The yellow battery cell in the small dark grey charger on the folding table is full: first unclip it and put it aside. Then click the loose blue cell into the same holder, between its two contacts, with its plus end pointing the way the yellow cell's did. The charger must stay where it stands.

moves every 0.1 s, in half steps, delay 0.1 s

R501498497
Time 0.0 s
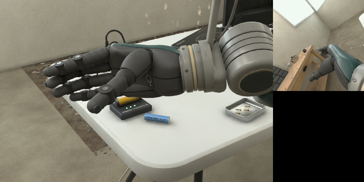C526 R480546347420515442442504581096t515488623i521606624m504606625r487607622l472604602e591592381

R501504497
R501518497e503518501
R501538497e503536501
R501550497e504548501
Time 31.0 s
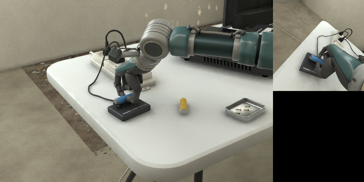C526 R490611461494600496445500584004t517533606i519559609m506545563r490544556l478542551e584562411

R504500501500502500500
R507500502500510500500
R509500503500518500500
R509500503500520500500t503516490i504478484
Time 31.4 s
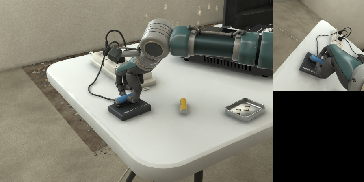C526 R491611462493600496452500588004t517533606i519559609m506545563r490544556l478542551e584563411

R509500503502518499500
R507500502t503517489i505478483
hold
hold
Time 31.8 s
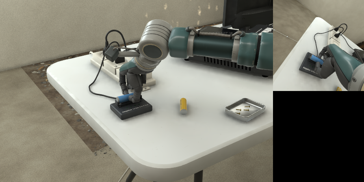C526 R492611462494600498457499591004t517533606i518559609m506545563r490544556l478542551e584563411

hold
R501502496500496500500
R499504496500492500500
R498508494500492500500
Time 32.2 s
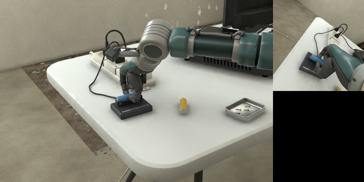C526 R492611462494600497455499589004t518533606i518559609m506545563r490544556l478542551e584563411

R498514494
R501516496
R501516496
R501516496
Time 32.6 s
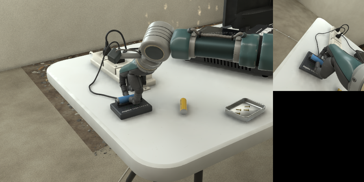C526 R492612462493600498454499589004t518533606i518559608m506545563r490544556l478542551e584563411

hold
hold
R501506496t501509495i502488493
R501498496t500500501i500499500
R499496496t500499500i500501500
